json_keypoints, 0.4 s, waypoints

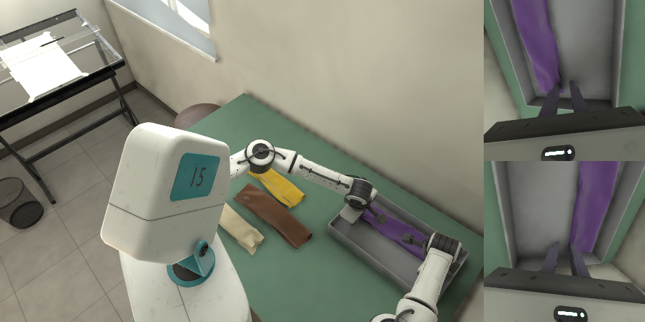R 725 -208 29, 35 -4 -94, 91 27 33, 26. L 647 54 29, 31 10 -95, -91 -26 -32, 26. Base. Camera 92 -300 1025, 24 61 -76, 89 -44 -7
{"right": {"points": [682.9, -203.7, 141.6, 704.1, -214.6, 21.7, 745.9, -202.3, 36.9]}, "left": {"points": [609.4, 42.5, 142.9, 625.7, 47.9, 21.9, 667.3, 60.1, 36.8]}, "base": [0.0, 0.0, 0.000]}

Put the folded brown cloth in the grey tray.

{"right": {"points": [672.8, -191.1, 228.6, 692.3, -202.2, 108.5, 734.3, -189.9, 123.0]}, "left": {"points": [607.6, 30.7, 230.3, 622.0, 35.8, 109.1, 663.9, 48.0, 123.2]}, "base": [0.1, 0.1, 0.000]}
